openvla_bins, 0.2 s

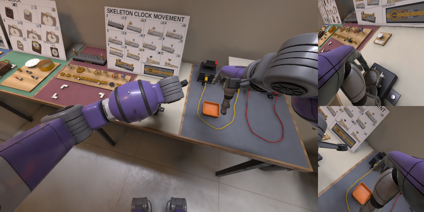R 192 -35 406, 0 56 83, 0 -83 56, 72, tips 15 -12 123, 15 106 124, 6 44 75, -10 40 66. L -32 -7 583, 1 56 83, 74 56 -38, 24, tips 17 -21 107, 17 -74 108, 6 -45 63, -11 -43 56. Base. Camera 1308, 0 -56 -83

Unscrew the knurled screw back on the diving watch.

128 128 128 128 128 128 191 128 128 128 128 128 128 128 128 128 128 128 128 127 128 128 127 96 79 25 128 128 128 128 128 128 128 128 128 128 128 128 128 128 128
